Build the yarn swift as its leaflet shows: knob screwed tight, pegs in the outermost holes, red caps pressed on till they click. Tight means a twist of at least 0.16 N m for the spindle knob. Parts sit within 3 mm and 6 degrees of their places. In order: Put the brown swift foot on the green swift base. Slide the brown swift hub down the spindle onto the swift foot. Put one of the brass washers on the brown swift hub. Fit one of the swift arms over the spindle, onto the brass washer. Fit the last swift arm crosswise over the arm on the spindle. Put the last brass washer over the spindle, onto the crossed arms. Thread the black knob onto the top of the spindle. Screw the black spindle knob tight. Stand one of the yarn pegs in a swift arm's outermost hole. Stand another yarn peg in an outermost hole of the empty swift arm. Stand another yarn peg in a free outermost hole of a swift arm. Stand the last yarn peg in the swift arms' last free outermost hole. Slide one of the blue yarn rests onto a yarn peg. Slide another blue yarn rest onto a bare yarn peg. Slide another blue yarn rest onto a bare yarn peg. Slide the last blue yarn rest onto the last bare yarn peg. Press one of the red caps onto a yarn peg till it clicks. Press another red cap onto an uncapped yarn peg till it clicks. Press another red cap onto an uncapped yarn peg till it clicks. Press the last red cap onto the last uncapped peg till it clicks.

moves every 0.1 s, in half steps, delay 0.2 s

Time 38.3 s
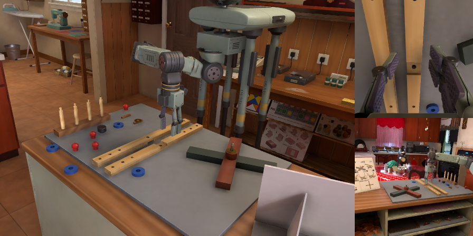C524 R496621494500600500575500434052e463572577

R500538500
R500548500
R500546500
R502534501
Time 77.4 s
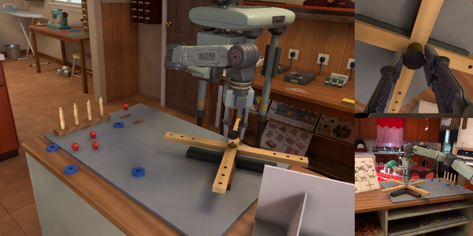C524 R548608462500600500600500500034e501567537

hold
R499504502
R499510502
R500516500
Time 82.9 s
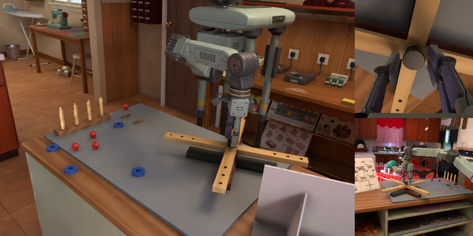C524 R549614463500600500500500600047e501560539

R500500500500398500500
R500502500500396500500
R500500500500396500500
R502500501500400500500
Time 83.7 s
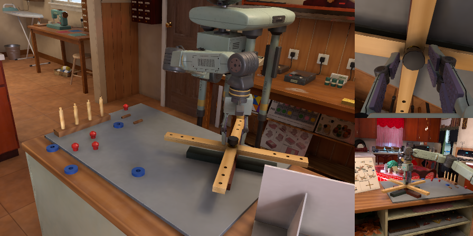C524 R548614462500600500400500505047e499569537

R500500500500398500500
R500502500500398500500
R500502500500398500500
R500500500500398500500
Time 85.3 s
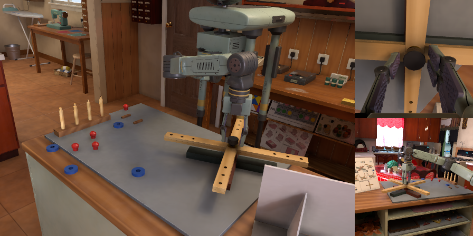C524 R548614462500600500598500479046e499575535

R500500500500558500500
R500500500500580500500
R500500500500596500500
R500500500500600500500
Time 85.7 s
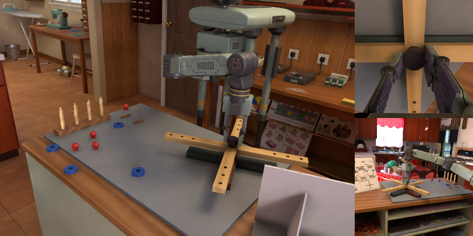C524 R548614463500600500592500462034e499575535

R500500500500602500500
R500500500500604500500
R500500500501602498500
R500500500501600498500
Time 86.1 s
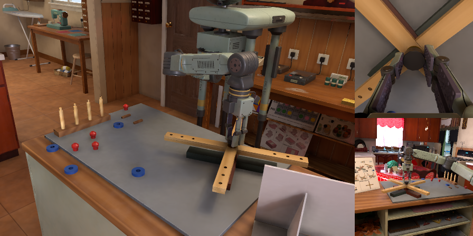C524 R548614463500600500542500409034e499572536

R500500500500600500500
R500500500500602500500
R500500500500604500500
R500500500501600498500
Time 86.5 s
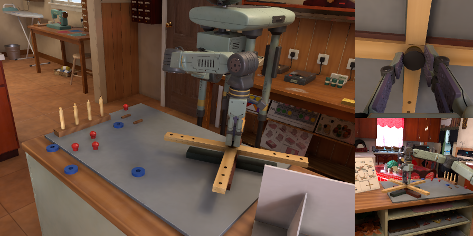C524 R548614462500600499468499405034e499569537

R500500500501602498500
R500500500500602500500
R500500500501602498500
R500500500501602498500
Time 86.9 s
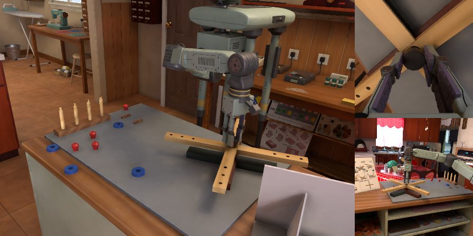C524 R548614462500600499410500455034e499566538

R500500500501600498500
R500500500501602498500e502496501
R500500500501602498500
R500500500501604498500
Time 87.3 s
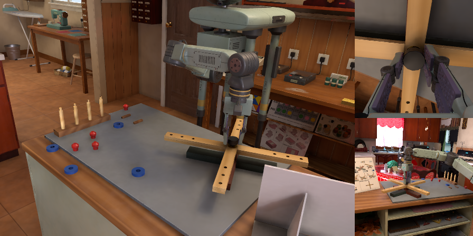C524 R548614462500600499405500531034e501563539

R499500502501600498500e496508498
R499500502500602500500
R500498500500602500500e499498502
R500498500500600500500e498504499
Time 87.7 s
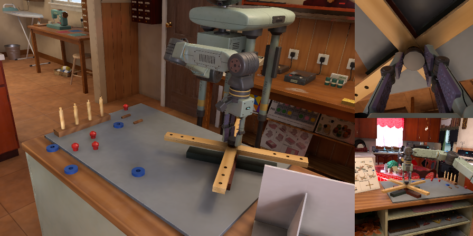C524 R548614462500600500453500588034e501562539

R500498500500600500500e496508498
R500498500500588500500
R500498500500572500515
R500498500500542500513
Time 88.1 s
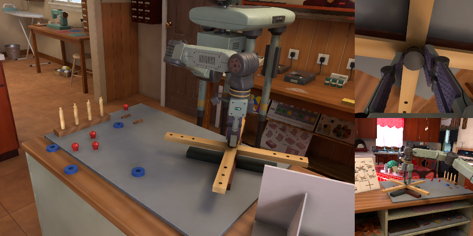C524 R548614462500600500527500596034e501563538

R500498500500518500500
hold
hold
hold
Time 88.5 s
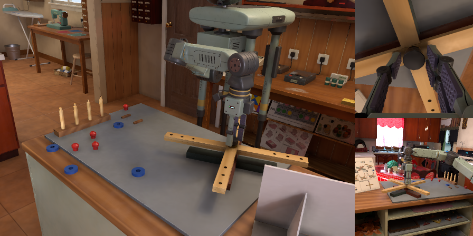C524 R548614462500600500559500581046e501562539

hold
hold
R500502500500486500500
R500502500498466499500
R500502500500444500500
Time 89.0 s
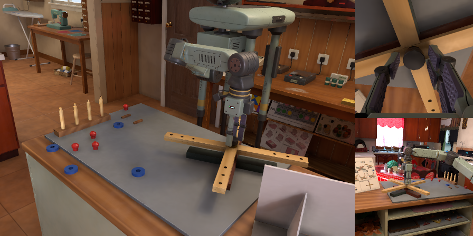C524 R548614462500600500558500581047e501562539

R500500500500428500500
R500500500500414500500
R499500502500404500500
R500500500500402500500
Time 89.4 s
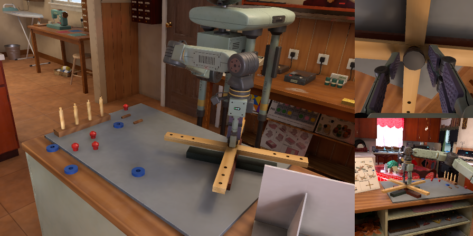C524 R548614462500600500515500599047e500564538

R500502500500400500500
R500500500500398500500
R500500500500396500500
R500500500500398500500
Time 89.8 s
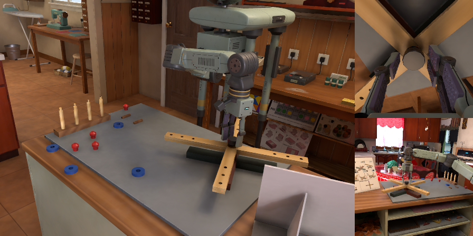C524 R548614463500600500444500583047e500567537

R500500500500400500500
R500500500500400500500
R500500500500400500500
R500500500498398499500
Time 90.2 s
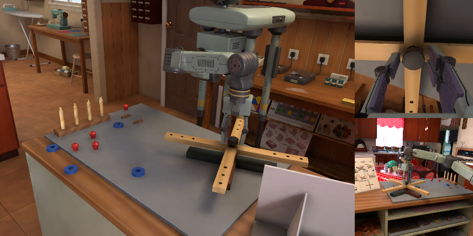C524 R548614463500600500402500520047e499570536

R500500500498398499500
R500502500500398500500
R500500500500400500500
R502500501500400500500
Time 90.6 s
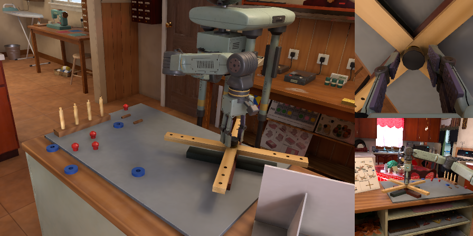C524 R548614463501600500416500446047e498572536

R500500500499398502500
R500500500499400502500
R500500500500400500500e502494501
R500500500500398500500
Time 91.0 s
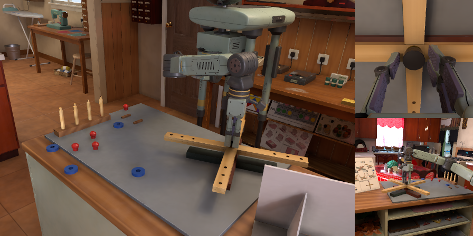C524 R548614462500600500477500403047e499574535

R500500500500400500500
R500502500500400500500
R500500500500400500500
R500498500500398500500
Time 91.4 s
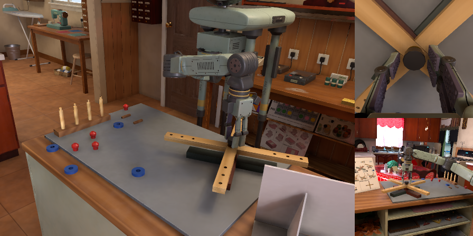C524 R548614463500600500551500414047e499574535

R500500500500400500500e500484504
R500502500500416500500
R500498500500434500460
R500500500500464500460
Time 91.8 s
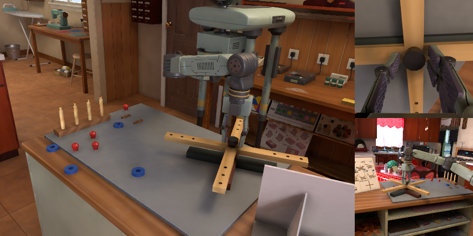C524 R548614462500600500596500471047e499574535

R500500500500496500460
R500500500500530500461
R500500500500558500500
R500500500500580500500
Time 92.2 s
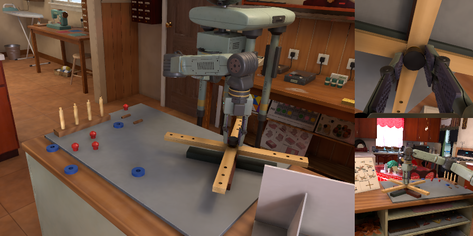C524 R548614463500600500599500489035e499574535

R500500500500596500500
R500500500500602500500
R500500500500604500500
R500500500500602500500
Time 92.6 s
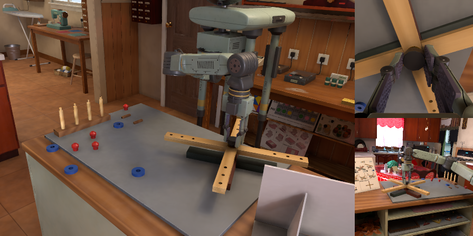C524 R548614463501600500574500433034e499572536

R500500500500600500500
R500500500500602500500
R500500500500604500500
R500500500500604500500
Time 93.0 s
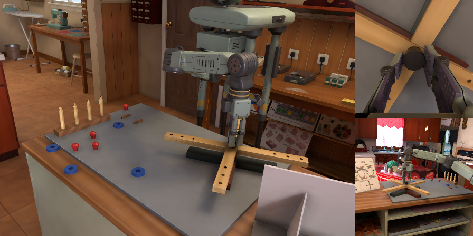C524 R548614463500600500506500400034e499570537

R498500499500602500500
R498500499500602500500
R498500499500600500500
R500500500500602500500
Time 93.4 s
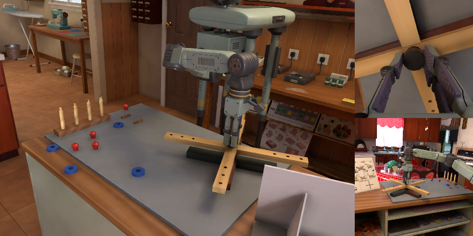C524 R548614462500600499434500425034e499566538

R500500500501602498500
R500500500501602498500e502496501
R499500502500602500500
R499500502500602500500e502494501
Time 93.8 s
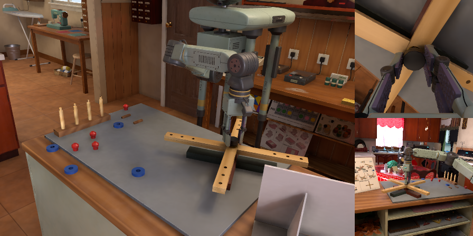C524 R548614462500600499400500491034e500563539

R499498502501604498500e499504497
R499498502501602498500e497508497
R499498502501600498500
R499498502500602500500e501500498
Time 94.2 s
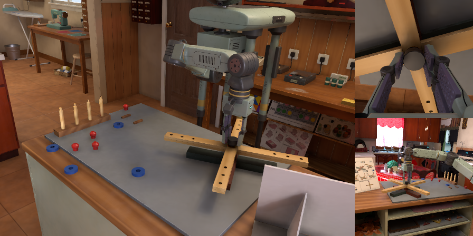C524 R548614462500600499423500564034e500563539

R499498502500602500500e499508497
R499498502500602500500
R500498500500600500500
R500498500500588500500
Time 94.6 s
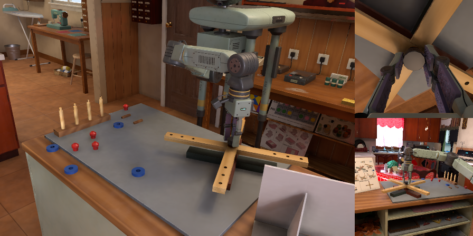C524 R548614462500600499489501599034e500563539

R500498500501570498515
R500498500500542500513
R500498500500518500500
hold
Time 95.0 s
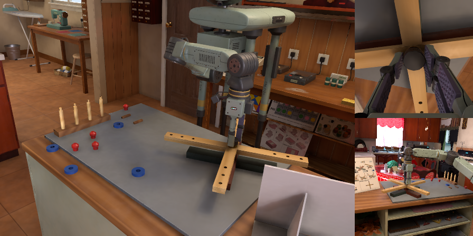C524 R548614462500600500547500588037e501561539

hold
hold
hold
R500502500500484500500
R500502500500466500500
